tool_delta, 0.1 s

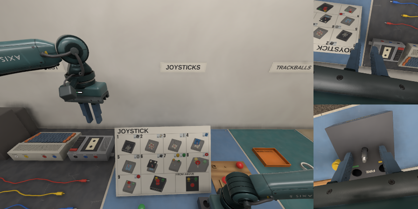R 226 572 173, 0 100 0, -100 0 1, 53. L -203 247 323, -1 100 0, -100 -1 9, 21. Base. Camera 627, 0 51 86, 100 0 0

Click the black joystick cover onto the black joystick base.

R502501500499501500501 L499500501 B500500500
